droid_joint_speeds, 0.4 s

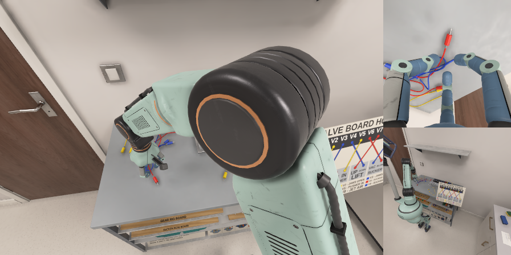R joints -40 26 101 -8 45 -60, 381 327 958, 4 3 -100, -27 96 1, 28, tips 0 -22 146, 19 11 146, -19 11 146. Torso joints 274. Base. Camera 52 202 1523, 67 -7 -74, -10 -99 0

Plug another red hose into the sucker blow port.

[0.00, 0.19, 0.03, 0.00, -0.13, -0.48, 0.80, 0.000, 0.000, 0.000, 0.000, 0.000, 0.000, 0.000, 0.000, 0.000, 0.000, 0.000, 0.000, 0.000]
